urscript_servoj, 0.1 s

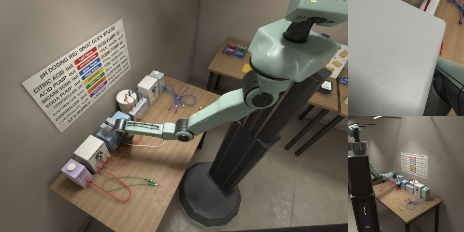R joints 43 32 57 -15 -84 118, 526 -470 903, 47 -1 -88, -81 -41 -42, 11, tips 19 34 128, 23 77 131, 8 52 81, -13 49 72. Torso joints 807. Base. Camera 629 222 1976, -37 -50 -78, -82 57 3
servoj([0.7472, 0.5566, 1.0005, -0.2682, -1.4648, 2.0584])
rq_move(230)
set_thumb([0.019, 0.034, 0.128])
set_index([0.023, 0.077, 0.131])
set_middle([0.008, 0.052, 0.081])
set_ring([-0.013, 0.049, 0.072])
set_torso([0.807])
set_base([0.000, 0.000, 0.0000])

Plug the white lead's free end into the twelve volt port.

servoj([0.7475, 0.5484, 1.0229, -0.2681, -1.4783, 2.0543])
rq_move(226)
set_thumb([0.021, 0.033, 0.129])
set_index([0.023, 0.078, 0.131])
set_middle([0.008, 0.052, 0.088])
set_ring([-0.013, 0.048, 0.078])
